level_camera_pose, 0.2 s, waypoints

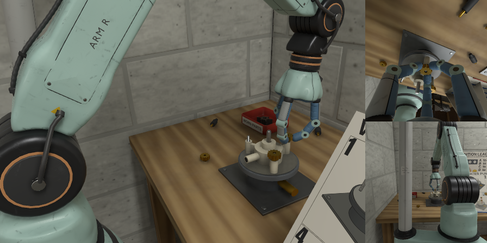R 208 316 560, -17 98 -7, 25 -2 -97, 19, tips 0 -17 145, 15 7 144, -15 12 146. Base. Camera 421, -4 42 91, 100 9 0
R552579390483598493525498403019t500500500i500500500m500500500 B500500500

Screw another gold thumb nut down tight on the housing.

R551579390482598493479489403004t500518490i477492488m522478482
